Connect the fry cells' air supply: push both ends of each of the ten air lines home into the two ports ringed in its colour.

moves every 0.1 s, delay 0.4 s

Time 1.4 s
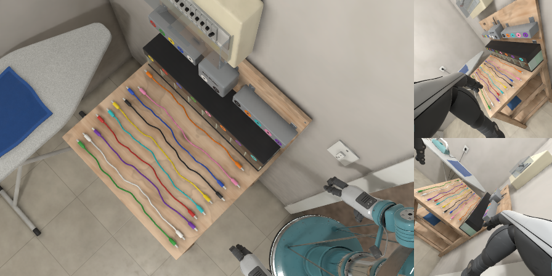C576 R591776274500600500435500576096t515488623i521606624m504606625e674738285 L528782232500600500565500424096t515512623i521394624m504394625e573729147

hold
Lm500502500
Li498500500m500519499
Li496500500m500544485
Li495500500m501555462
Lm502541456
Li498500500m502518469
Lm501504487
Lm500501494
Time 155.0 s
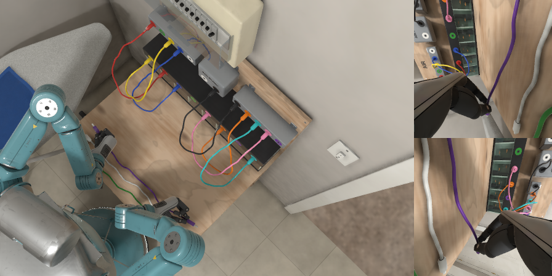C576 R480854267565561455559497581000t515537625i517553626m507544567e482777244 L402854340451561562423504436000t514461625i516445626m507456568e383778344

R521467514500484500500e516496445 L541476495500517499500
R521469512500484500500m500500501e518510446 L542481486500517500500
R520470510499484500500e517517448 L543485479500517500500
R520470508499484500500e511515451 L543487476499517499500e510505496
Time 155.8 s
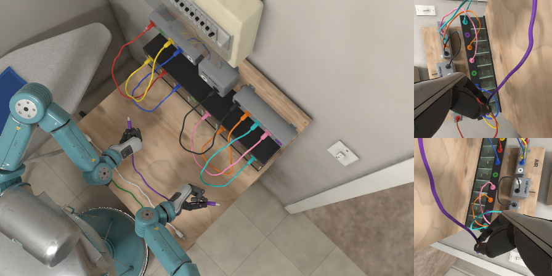C576 R497829279577562486520498598000t515537625i517553626m507544568e491770208 L435836337484562577403504477000t514461625i516445626m507456568e377765340

R515475505499485500500 L540496471499516499500m500500501
R512477503500486500500 L538502467500515499500e521507485
R511480500500487500500e500513482 L537506465500515499500e522507483
R510482498500487500500e501514485 L535508463500515499500m500500501e523517487
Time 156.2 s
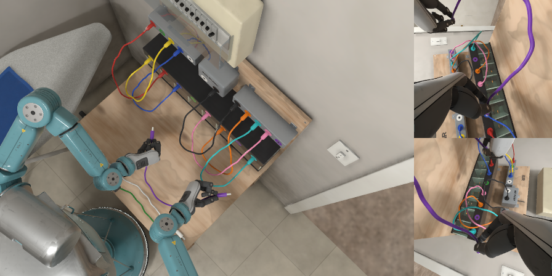C576 R505816283578562504497498600000t515537625i517553626m507544569e493776191 L454831327504562578400505501000t514461625i516445626m507456568e382767337

R510483498499487500500 L535510463499514499500e525532494
R510482499500486500500 L535510464499514499500e524541498
R512484502500486500500 L535509470500515499500e520542499
R516488507500487500500 L534507479500514499500e514539501
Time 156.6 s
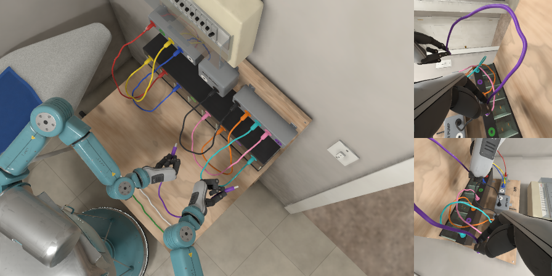C576 R510807285576562519477499597000t515537625i517553626m507544569e493779182 L471831312522562575403506523000t514461625i516445626m507456569e391770331

R523496516499488500500 L533506497500514499500e505537509
R530503525499488499500 L531505515500514499500e498535516
R535507532500488499500 L531503528499513499500e493535519
R536509534500488500500 L530503532499513499500e493529515
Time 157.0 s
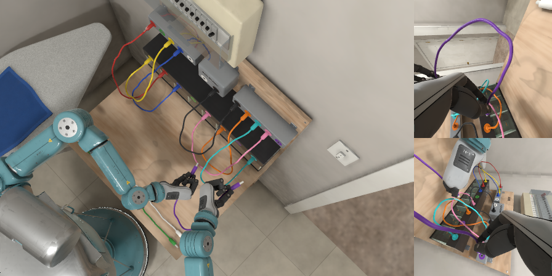C576 R516799286570562535456499590000t515537625i517553626m507544569e493782179 L488836297538563568411507544000t514461625i516445626m507456569e402788329

R534508531500490500500 L528503530500511499500
R530507528500492499500 L525502527500509499500
R524504523500495499500 L521500522e503505497
R518502517 L517500517500502499500e504509495
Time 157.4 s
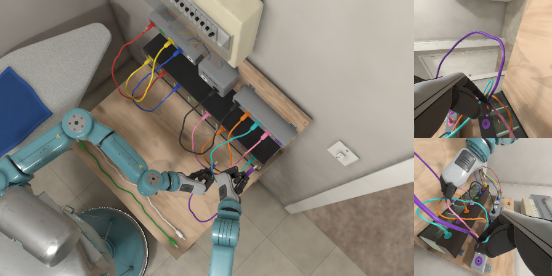C576 R529801299562563546441499581000t515537625i517553626m507544569e496784191 L502837306551563559421508561000t514461625i516445626m507456569e400802335

R512500511 L511500511e505507495
R508500506 L507499507e503502497
R504500503 Le502501498
Rm500500499 L501500501m500500499
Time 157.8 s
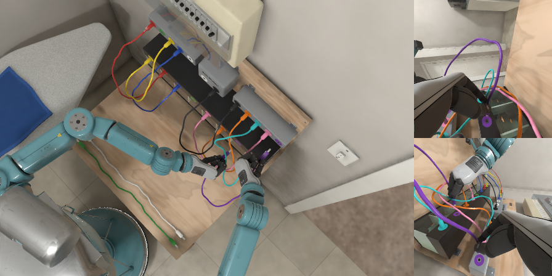C576 R539804309558563551434500575000t515537625i517553626m507544569e499786203 L511838315556563554426508567000t514461625i516445626m507456569e401804335

hold
Lm500500498
Rm500500499
hold
